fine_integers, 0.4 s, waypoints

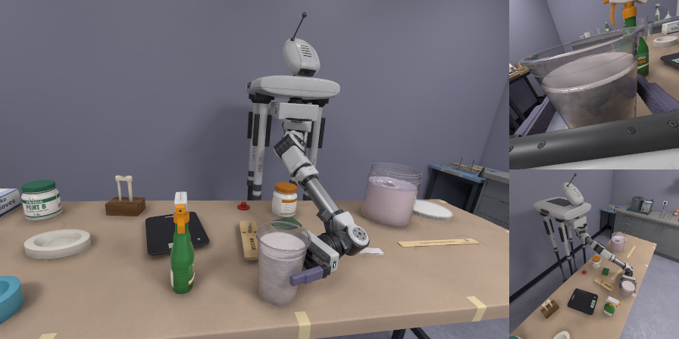R 940 -248 84, 30 -95 -2, -95 -30 -1, 110. Base. Camera 1370 -392 421, -95 16 -28, 15 99 6
94011,-24801,8392,14421,-10719,14277,11000,0,0,0

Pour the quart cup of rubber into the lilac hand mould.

94112,-25272,8419,14433,-10711,14291,10600,-7,-25,-1
